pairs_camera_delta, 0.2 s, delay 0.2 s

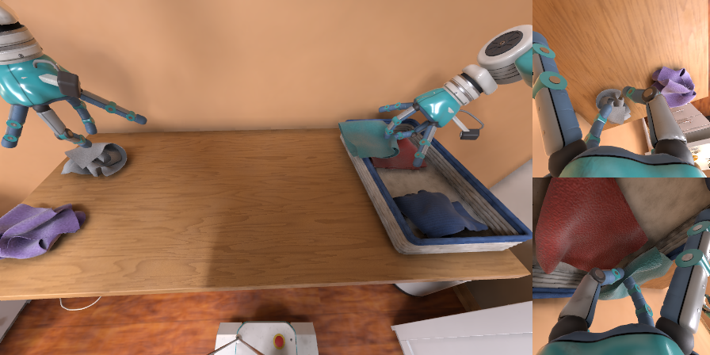R 316 -103 478, -53 51 67, -85 -30 -44, 2, tips 0 -4 121, 98 0 106, 0 12 123, -98 0 107. L -323 -72 341, 1 67 74, 34 70 -63, 28, tips 0 12 123, 98 0 107, 0 -29 123, -99 0 106. Base. Head 0 48. Camera 355, 0 -67 -74

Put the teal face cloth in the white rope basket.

R: position x=+36 y=+5 z=+5 rotation rx=-0.1 ry=+1.0 rz=-0.9 grip=-2 thumb thumb_x=+0 thumb_y=+6 thumb_z=-4 index index_x=+1 index_y=+0 index_z=-1 middle middle_x=+0 middle_y=-13 middle_z=-7 ring ring_x=-1 ring_y=+0 ring_z=-1 | L: position x=+0 y=+0 z=+0 grip=-1 index index_x=+0 index_y=+0 index_z=+0 middle middle_x=+0 middle_y=+0 middle_z=+0 ring ring_x=+0 ring_y=+0 ring_z=+0 | base forward=+0 left=+0 turn_left=+0.0 | head pan=+0.1 tilt=+0.0
